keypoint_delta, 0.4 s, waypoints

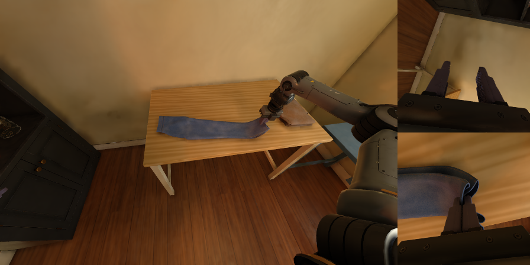R 376 578 530, -4 99 15, 100 4 2, 6. L -612 402 114, -46 53 71, -29 -85 44, 48. Base. Head -36 52. Camera 1478, 0 79 61, 100 0 0

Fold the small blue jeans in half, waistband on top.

R496497501508501499499500499 L500500500500500500500500500 B500500500 E501500
